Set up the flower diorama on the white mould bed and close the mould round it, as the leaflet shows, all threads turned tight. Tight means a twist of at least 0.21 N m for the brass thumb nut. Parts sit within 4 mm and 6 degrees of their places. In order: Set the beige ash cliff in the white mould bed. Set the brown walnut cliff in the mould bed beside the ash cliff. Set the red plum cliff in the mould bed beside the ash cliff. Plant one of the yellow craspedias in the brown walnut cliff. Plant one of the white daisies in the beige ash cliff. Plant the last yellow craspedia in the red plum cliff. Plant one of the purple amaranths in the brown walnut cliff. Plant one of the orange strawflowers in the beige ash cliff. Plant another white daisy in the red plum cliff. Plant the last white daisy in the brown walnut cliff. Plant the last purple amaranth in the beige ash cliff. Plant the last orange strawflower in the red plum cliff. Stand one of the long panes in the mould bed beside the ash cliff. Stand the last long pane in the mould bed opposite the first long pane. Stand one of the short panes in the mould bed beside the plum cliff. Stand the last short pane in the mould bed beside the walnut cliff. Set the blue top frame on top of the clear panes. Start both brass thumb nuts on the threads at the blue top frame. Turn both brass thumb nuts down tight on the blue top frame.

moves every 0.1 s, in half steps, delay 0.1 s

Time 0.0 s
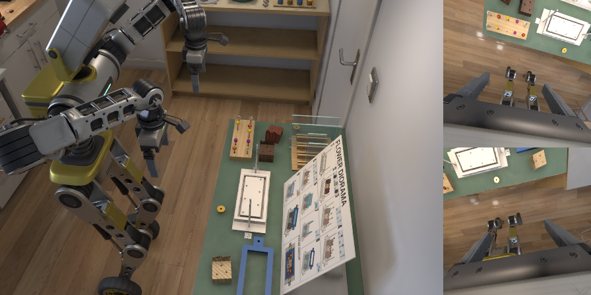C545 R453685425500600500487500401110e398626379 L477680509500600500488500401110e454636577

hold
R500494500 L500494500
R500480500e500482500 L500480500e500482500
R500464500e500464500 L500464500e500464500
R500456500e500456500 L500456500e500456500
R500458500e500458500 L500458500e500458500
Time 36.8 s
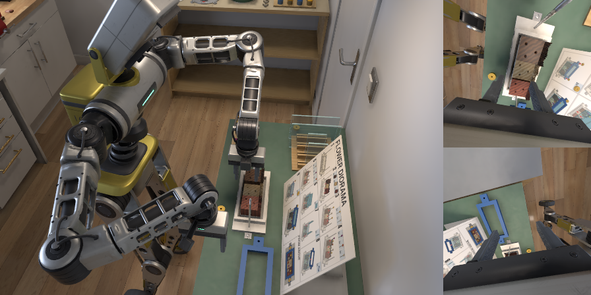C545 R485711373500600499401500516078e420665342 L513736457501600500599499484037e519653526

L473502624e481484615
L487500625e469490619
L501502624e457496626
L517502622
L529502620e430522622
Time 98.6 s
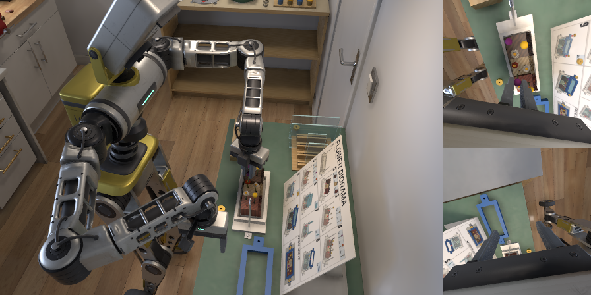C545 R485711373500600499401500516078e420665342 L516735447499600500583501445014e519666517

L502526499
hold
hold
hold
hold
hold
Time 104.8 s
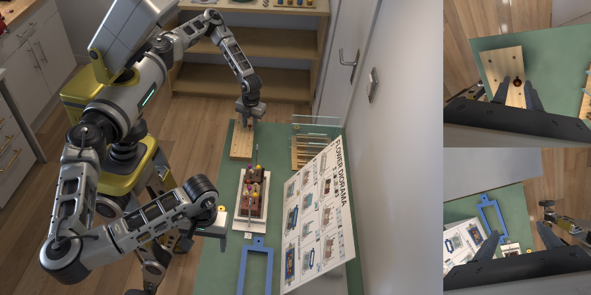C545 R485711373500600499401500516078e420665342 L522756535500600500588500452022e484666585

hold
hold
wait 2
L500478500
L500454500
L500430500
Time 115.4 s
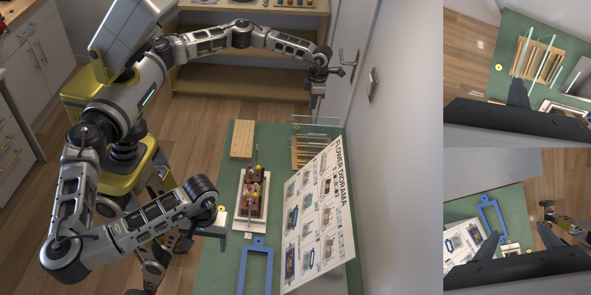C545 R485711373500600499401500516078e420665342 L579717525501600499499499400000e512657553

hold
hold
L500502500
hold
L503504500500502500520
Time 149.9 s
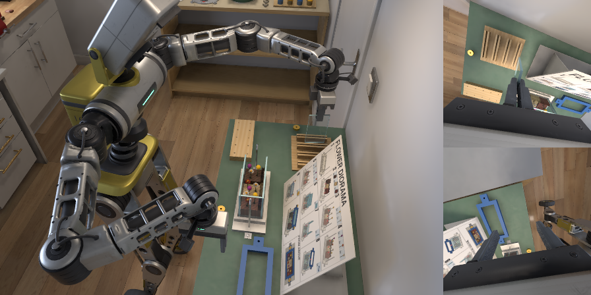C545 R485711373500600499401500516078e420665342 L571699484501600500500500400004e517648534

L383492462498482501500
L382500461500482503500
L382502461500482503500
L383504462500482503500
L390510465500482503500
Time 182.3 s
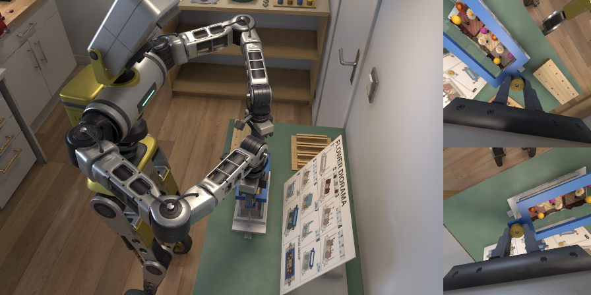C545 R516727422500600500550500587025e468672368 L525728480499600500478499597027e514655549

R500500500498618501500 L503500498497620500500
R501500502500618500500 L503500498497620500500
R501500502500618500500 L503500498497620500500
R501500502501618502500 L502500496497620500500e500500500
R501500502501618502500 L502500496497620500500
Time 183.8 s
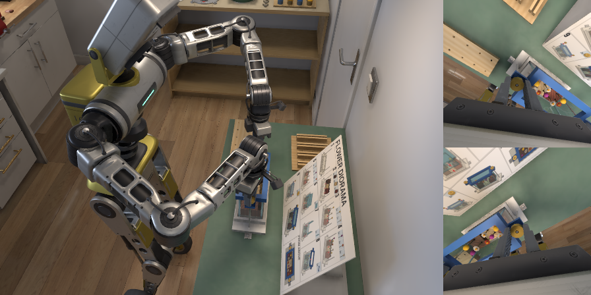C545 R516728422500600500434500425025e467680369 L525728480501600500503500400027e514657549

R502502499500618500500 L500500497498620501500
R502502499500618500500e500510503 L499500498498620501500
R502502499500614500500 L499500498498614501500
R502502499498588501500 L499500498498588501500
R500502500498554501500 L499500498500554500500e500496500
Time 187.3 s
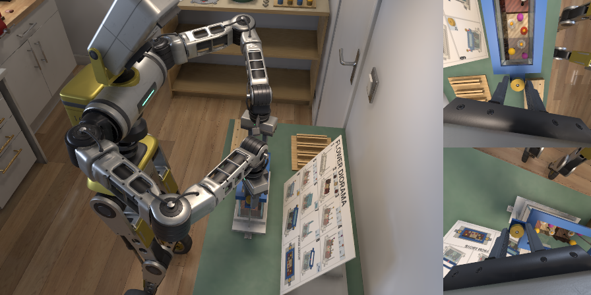C545 R516728422500600500448500586035e468670368 L525728479500600500404500528035e514655549

R500500500500474500500 L500500500500474500500
hold
hold
R500500500500500500500 L502500499500500500500
R500500500500500500491 L502500499500500500490
hold
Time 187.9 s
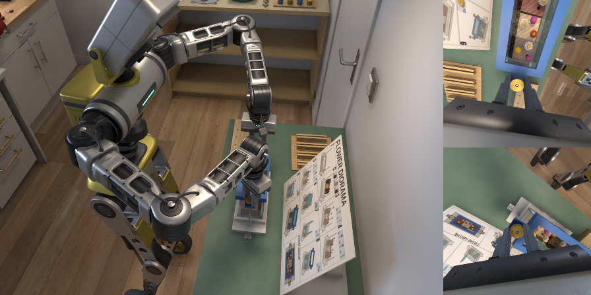C545 R516728422500600500439500579026e468670368 L525728480500600500401500517027e514656549

hold
R500500500500518500500 L502500499500518500500
R500500500500540500500e499498498 L502500499500540500500
R500500500500572500500 L502500499500574500500
R500500500500602500500 L502500499500604500500
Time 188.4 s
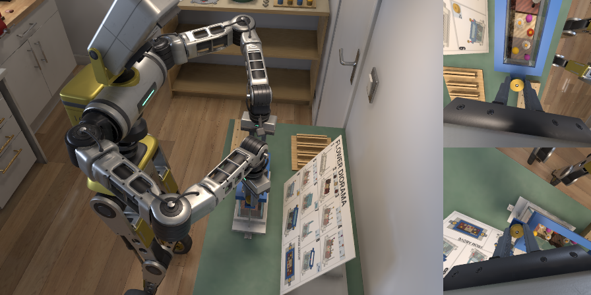C545 R516728422500600500457500590025e468670368 L525728480500600500407500536027e514656549

R500500500500616500500e500502500 L502500499500618500500e500496500
R500500500500618500500 L502500499497620500500
R500500500498618501500 L503500498497620500500
R500500500498618501500 L503500498499622498500
R500500500498618501500 L503500498499622498500e500496500
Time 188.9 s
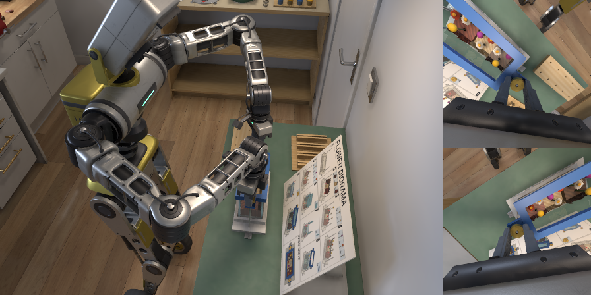C545 R516728422500600500559500581025e468672368 L525728480499600500488500599027e514656549

R500500500500618500500 L503500498497620500500
R501500502500618500500e501500502 L503500498497620500500
R501500502498618501500 L502500496497620500500
R501500502501618502500 L502500496497620500500
R501500502501620502500 L502500496497622500500
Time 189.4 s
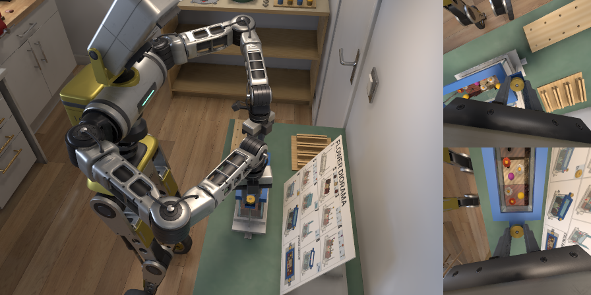C545 R516728422500600500599500483025e467674368 L525728480500600501584500555027e514656549

R501500502500620500500 L502500496497622500500e500496497
R501500502500618500500 L502500496498620501500
R501500502500618500500 L501500494498620501500
R501500502500618500500e498510501 L501500494498622501500
R501500502500618500500 L501500494498622501500
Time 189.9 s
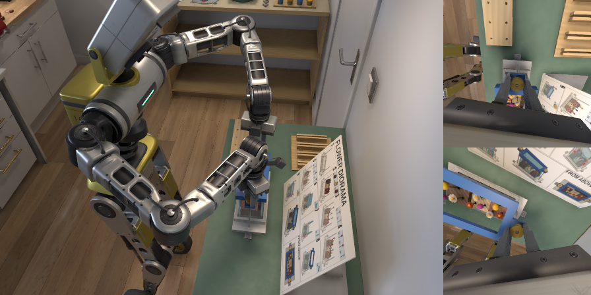C545 R516728422500600500528500404025e467677368 L525728480500600501586500449027e514656549

R501500502500618500500 L499500496498620501500
R503500500500618500500e500508503 L499500496498620501500e499496498
R503500500500618500500 L499500496498622501500
R502500499500618500500 L499500496498622501500
R502500499500618500500 L500500497498620501500
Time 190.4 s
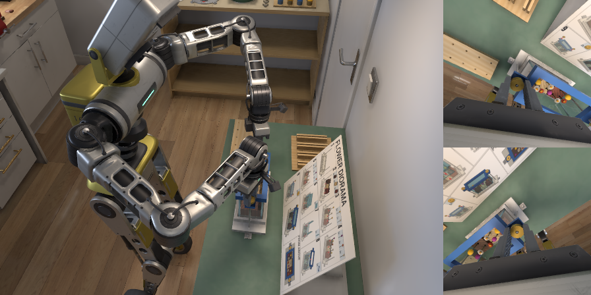C545 R516728422500600500426500432025e467680369 L525728480500600500492500400027e514656549

R502500499498620501500e501510504 L500500497498620501500
R502500499498614501500 L499500498498614501500e500496497
R502500499500586500500 L499500498498588501500
R500500500500554500500 L499500498498556501500
L500500497498522501500
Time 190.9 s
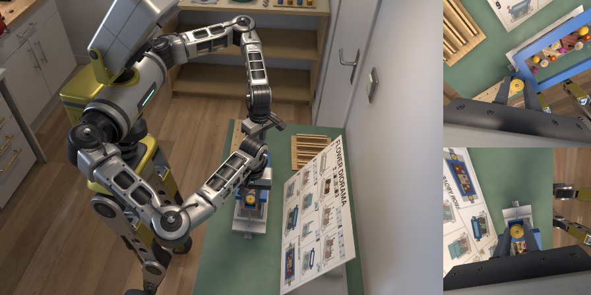C545 R516728422500600500402500520025e466683370 L525728480500600500414500449027e514656549

R500500500500496500510 L502500499500496500510
R500500500500476500500 L502500499500476500508
R500500500500458500500 L500500500500458500500
R500500500500426500500 L498500501498426501500
R500500500500398500500 L498500501500398500500
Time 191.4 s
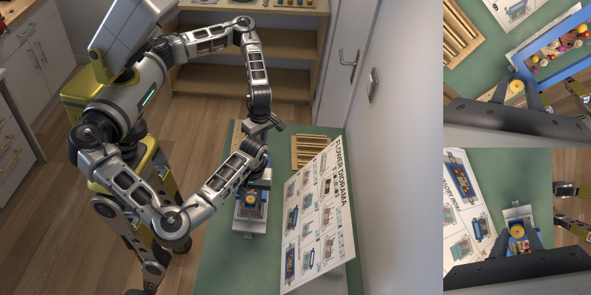C545 R516728422500600500400500502035e466682370 L525728480500600500425500434035e514657549

R500500500500386500500 L500500500501386502500e500496497
R500500500500384500500e505480496 L500500500500384500500
R500500500500384500500 L500500500500382500500
R500500500500384500500 L500500500500382500500
R500500500501382502500 L500500500500382500500
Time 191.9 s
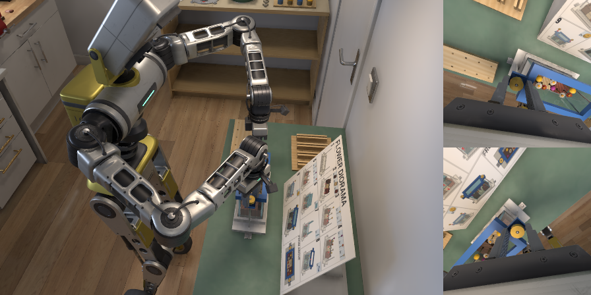C545 R516728422500600500450500413035e467678369 L525728480500600500522500403035e514657549

R500500497500382500500 L500500500500384500500e500496497
R500500500502384499500 L500500500500384500500
R500500500500384500500 L500500500500382500500
R500500500500382500500e503484498 L500500500500382500500
R500500500500382500500 L500500500500384500500e500496497
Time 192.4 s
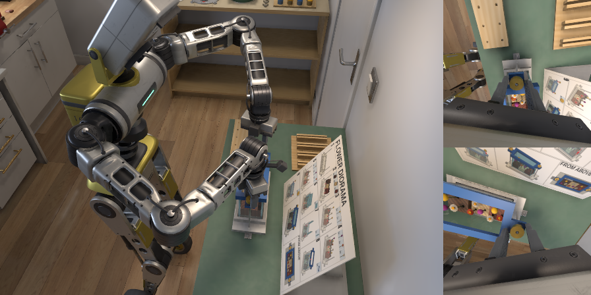C545 R516728422500600500555500417035e467675368 L525728480500600500597500476035e514657549

R500500500500384500500 L500500500501384502500
R500500500500384500500 L500500500500382500500
R500500500500382500500 L500500500502382499500
R500500500502382499500 L500500500500384500500e500496497
R500500500502382499500 L499500498500384500500
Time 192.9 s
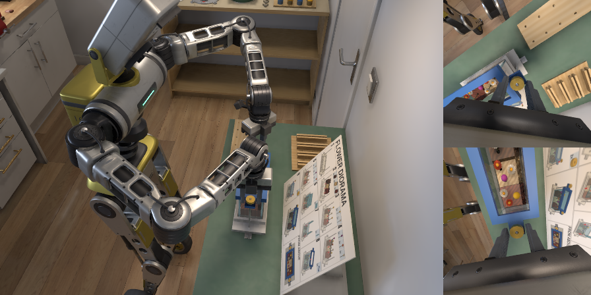C545 R516728422500600500599500512035e468673368 L525728480500600500565500576035e514656549

R500500500500384500500 L500500500500382500500
R500500500500384500500 L500500500501382502500
R500500500500382500500e502488499 L500500500501384502500e500496500
R500500500500382500500 L500500500500384500500
R500498500500384500500 L500500500502384499500
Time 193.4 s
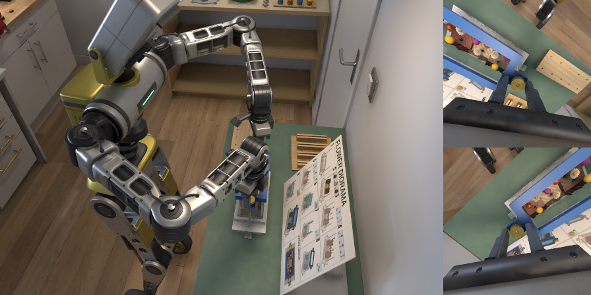C545 R516728422500600500534500594035e468671368 L525728479499600500462500593035e514656549

R501498502502384499500 L500500500503382500500
R500500500502388499500e499490498 L500500500500388500500e499496498
R500502500500414500500 L500500500500414500500
R500500500500446500485 L500500500500446500485
R500500500500474500500 L500500500500474500500
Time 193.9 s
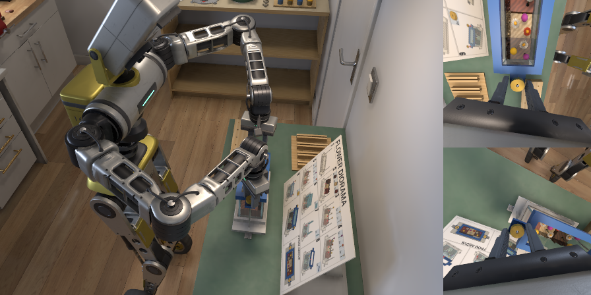C545 R516728422500600500444500583035e468669368 L525728480500600500403500524035e514656549

R500500500500492500500 L500500500500492500500
hold
hold
R500500500500500500492
L502500499500500500490
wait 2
R500500500500518500500 L502500499500518500500
R500500500500540500500 L502500499500540500500
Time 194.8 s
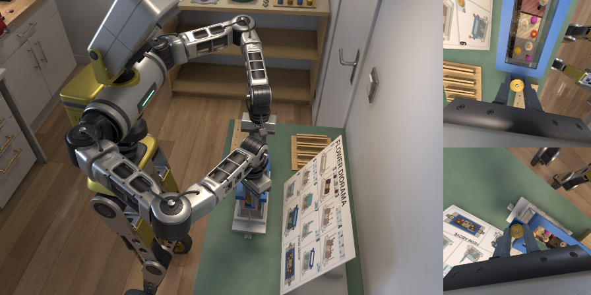C545 R516728422500600500440500580025e468669368 L525728480500600500402500518027e514656549

R500500500500574500500 L502500499500574500500
R500500500500602500500 L502500499500604500500
R500500500500614500500e500502500 L502500499500618500500e502496499
R500500500500618500500 L502500499498620501500
R500500500500618500500 L503500498498620501500
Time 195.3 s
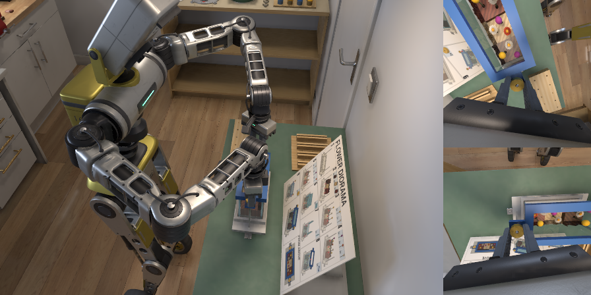C545 R516728422500600500519500598025e468671368 L525728480500600500447500585027e514656549

R498500501498618501500 L503500498499620498500
R498500501498618501500e501504502 L503500498499620498500e500496500
R500500503501618502500 L503500498497620500500
R500500503501618502500 L503500498497620500500
R501500502500618500500 L503500495497620500500
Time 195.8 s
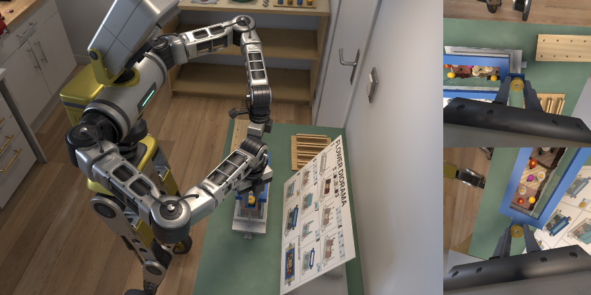C545 R516728421500600500596500527025e467673368 L525728480499600501553500585027e514656549

R501500502500618500500e501504502 L503500495497620500500e501498502
R501500502500618500500 L502500496497620500500
R501500502501618502500 L502500496497620500500
R501500502501618502500 L501500494498620501500
R501500502500620500500 L501500494498620501500e500496500
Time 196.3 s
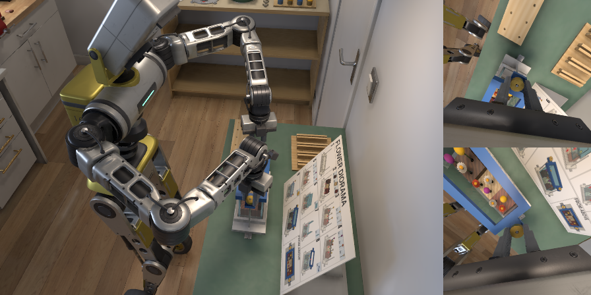C545 R516728422500600500567500426025e467676368 L525728480500600501600500491027e514657549

R501500502500620500500e498508501 L501500494497622502500
R503500500500618500500 L501500494498622501500
R503500500500618500500 L499500496498620501500
R503500500500618500500e500510503 L499500496498620501500
R503500500500618500500 L499500496498620501500
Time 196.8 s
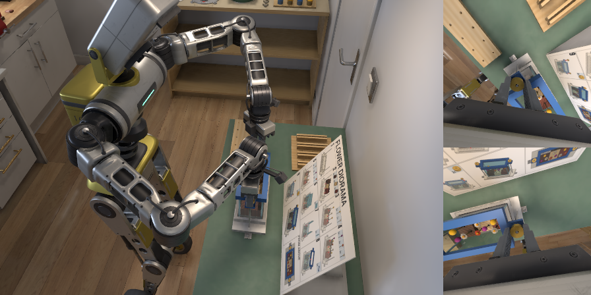C545 R516728422500600500462500407025e467679369 L525728480500600500536500407027e514656549

R503500500500618500500 L499500496498620501500
R502500499500618500500 L499500496498620501500e500498503
R502500499500620500500 L499500498498620501500
R502500499498614501500e500508503 L499500498498616501500
R502500499498586501500 L499500498498588501500
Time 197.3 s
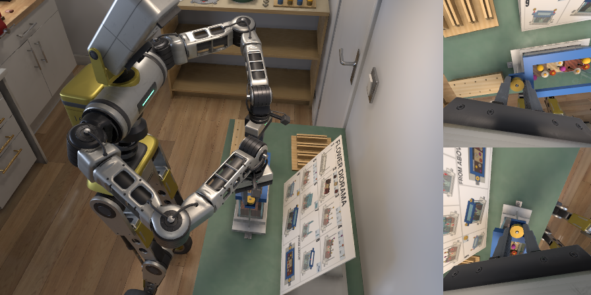C545 R516728422500600500400500492025e466682370 L525728480500600500432500427027e514657549

R502500499500554500500 L499500498498554501500
R502500499500522500500
R500500500500496500510 L500500500500496500510
R500500500500476500500 L500500500500476500508
R500500500500458500500 L500500500500458500500e500494497
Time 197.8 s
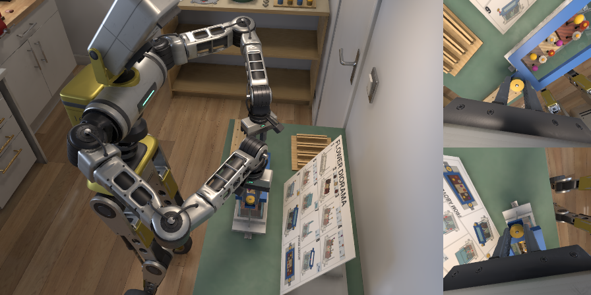C545 R516728422500600500402500521035e466683370 L525728480500600500413500450036e514657549

R500500500500426500500 L500500500500426500500
R500500500500398500500 L500500500500398500500
R500500500500386500500e502484496 L500500500500386500500
R500502500500384500500 L500500500500384500500
R499500498500384500500 L500500500500382500500e500498500
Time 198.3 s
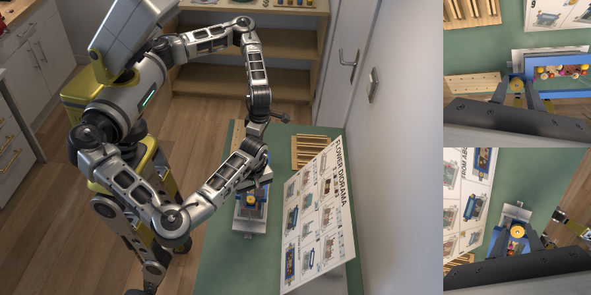C545 R516728422500600500418500442035e467680369 L525728480500600500478500402035e514657549

R499500498501382502500 L500500500500382500500
R500500500501382502500 L500500500500384500500
R500500500500384500500e503484498 L500500500500384500500e500496500
R500500500500384500500 L500500500500382500500
R500500500502382499500 L499500498500382500500
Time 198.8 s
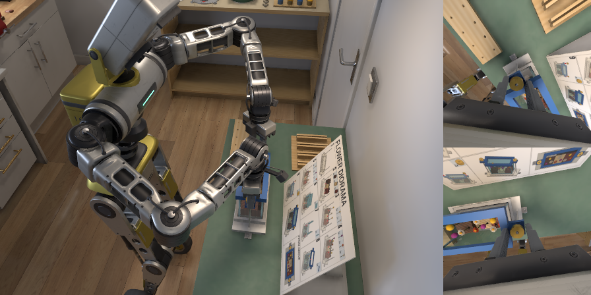C545 R516728422500600500514500401035e467676368 L525728480500600500577500437035e514656549

R501500502502382499500 L500500500500384500500
R500500500500384500500e502486499 L500500500500384500500e500496500
R500500500500384500500 L500500500500382500500
R500500500500382500500 L500500500500382500500
R500500500500382500500 L500500500500384500500
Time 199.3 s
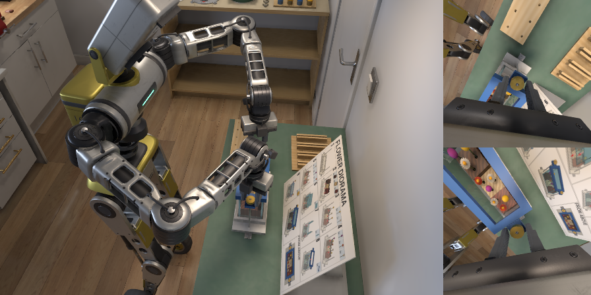C545 R516728422500600500595500468035e468674368 L525728479500600500591500541035e514656549

R500500500502384499500 L500500500500384500500e500496497
R500500500502384499500 L500500500501384502500
R500500500500382500500e502488499 L500500500501382502500
R501500502500382500500 L500500500502382499500
R500498500500384500500 L500500500502384499500
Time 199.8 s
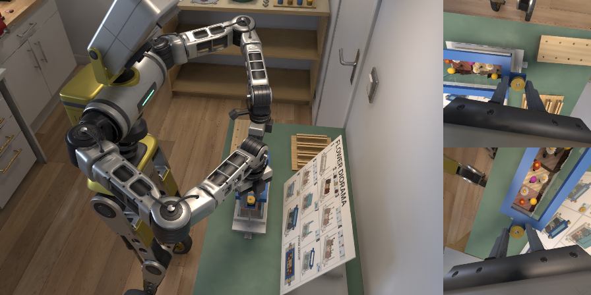C545 R516729422500600500571500570035e468672368 L525729480500600500505500600035e514656549

R500500500502384499500 L500500500500384500500e500496497
R500500500502382499500 L500500500500382500500
R500500500500382500500e503486500 L500500500500382500500
R500500500500388500500 L500500500501388502500
R500500500502414499500 L500500500501414502500
